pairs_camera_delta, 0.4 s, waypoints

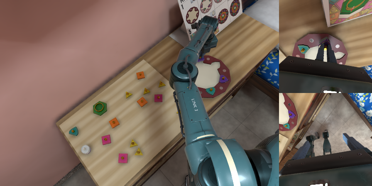R 592 -77 653, 11 44 89, 99 -10 -8, 110. L 309 -189 941, 12 44 89, 97 -24 -2, 11. Base. Camera 1668, -11 -44 -89

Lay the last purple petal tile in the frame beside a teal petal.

R: position x=+0 y=+0 z=+0 rotation rx=+0.0 ry=-0.1 rz=+0.0 | L: position x=+0 y=+1 z=+3 rotation rx=+0.1 ry=+0.0 rz=+0.0 grip=-4 | base forward=+0 left=+0 turn_left=+0.0
